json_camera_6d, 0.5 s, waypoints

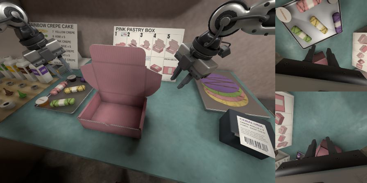R 149 -38 388, -22 57 79, 44 78 -45, 32. L -313 -81 447, 20 63 75, 70 -63 34, 37. Base. Camera 389, 0 -75 -66
{"right": {"position": [0.149, -0.038, 0.388], "rotation": [0.873, -0.250, 0.418, 0.437, 0.782, -0.445], "gripper": 0.032}, "left": {"position": [-0.313, -0.081, 0.447], "rotation": [-0.688, -0.452, 0.567, 0.697, -0.630, 0.342], "gripper": 0.037}, "base": [0.000, 0.000, 0.000]}

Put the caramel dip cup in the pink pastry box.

{"right": {"position": [0.148, -0.038, 0.387], "rotation": [0.873, -0.250, 0.418, 0.437, 0.783, -0.444], "gripper": 0.032}, "left": {"position": [-0.423, -0.018, 0.448], "rotation": [-0.830, -0.522, 0.198, 0.524, -0.608, 0.597], "gripper": 0.057}, "base": [0.000, 0.000, 0.000]}
